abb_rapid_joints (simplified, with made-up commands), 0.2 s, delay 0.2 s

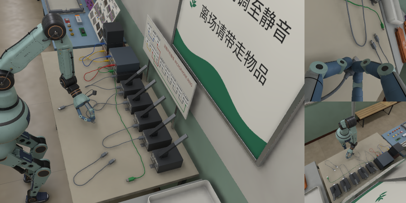R joints -1 33 136 67 -57 59, 384 -190 74, 35 -77 -53, -69 -59 41, 4, tips 0 -14 146, 2 0 140, -9 10 145. Torso joints 258. Base. Camera 128 -1348 1358, 34 64 -69, 93 -36 13
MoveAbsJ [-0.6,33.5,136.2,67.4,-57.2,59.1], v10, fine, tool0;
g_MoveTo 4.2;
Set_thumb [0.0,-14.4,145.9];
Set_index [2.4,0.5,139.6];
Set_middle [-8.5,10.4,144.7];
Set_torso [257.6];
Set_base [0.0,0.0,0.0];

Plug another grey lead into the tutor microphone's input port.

MoveAbsJ [13.2,33.8,139.3,26.0,-58.9,63.5], v1000, fine, tool0;
g_MoveTo 0.0;
Set_thumb [0.0,-1.1,139.0];
Set_index [-0.7,-2.2,137.6];
Set_middle [1.5,-5.4,135.7];
